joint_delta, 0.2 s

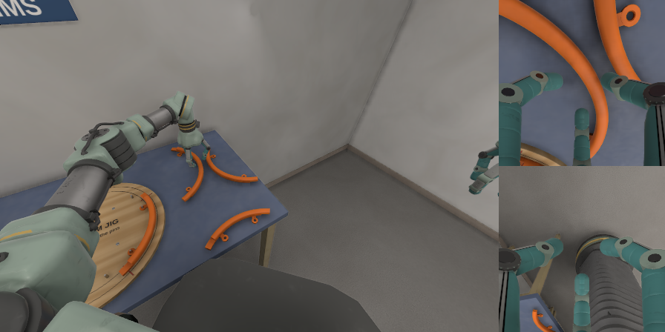R joints 119 56 -115 79 -112 113 -19, 521 -438 236, 0 0 -100, -100 -3 0, 46, tips 0 -32 147, 27 16 147, -27 16 147. L joints 79 38 -78 50 -134 107 -74, 624 389 47, 0 0 -100, 63 -78 0, 47, tips 0 32 147, 27 -16 146, -28 -16 147. Torso joints 309. Base. Camera 106 21 569, 70 19 -69, 25 -97 0

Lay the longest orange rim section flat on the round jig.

R500500500500500500500501t500501499i500500500m500500500 L478493506485503473504499t500498500i498501500m502501500 B500500500
